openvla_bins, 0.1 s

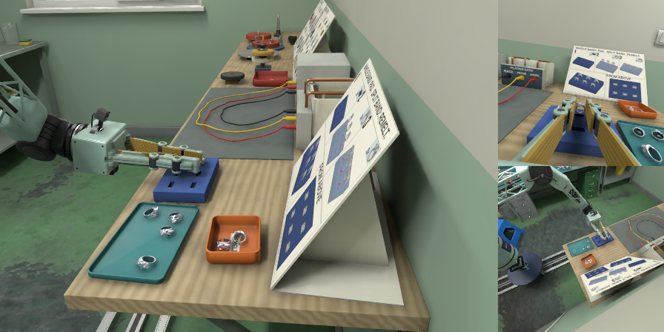R -130 -12 909, 99 16 -4, -11 44 -89, 24. Base. Camera 1295, -2 -90 -44

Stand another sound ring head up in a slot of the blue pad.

128 130 129 128 127 128 29 128 128 128
